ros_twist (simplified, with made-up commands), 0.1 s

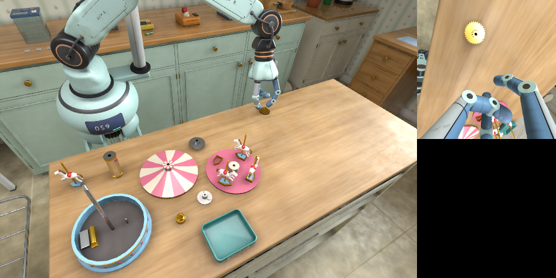R 366 524 89, 27 -1 -96, 96 -4 27, 33, tips 0 29 102, 20 11 147, -19 11 147. Base. Camera 842 59 548, -62 33 -71, 45 89 3

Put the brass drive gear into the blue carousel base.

twist: {linear: {x: -0.106, y: 0.175, z: -0.068}, angular: {x: 0.05, y: 0.00, z: 0.11}}
gripper: {position: 0.033}
thumb: {thumb_x: 0.000, thumb_y: 0.000, thumb_z: 0.000}
index: {index_x: 0.000, index_y: 0.000, index_z: 0.000}
middle: {middle_x: 0.000, middle_y: 0.000, middle_z: 0.000}
cmd_vel: {linear: {x: 0.000, y: 0.000}, angular: {z: 0.00}}
